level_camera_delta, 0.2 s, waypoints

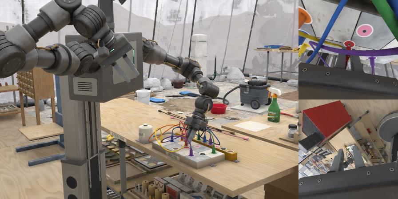R -60 157 1096, 54 80 26, -82 57 -8, 24. L 184 590 1711, -43 85 -30, 56 0 -83, 13. Base. Camera 659, 0 21 98, 100 2 0

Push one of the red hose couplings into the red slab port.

R501500500 L501500500500500500487 B500500500
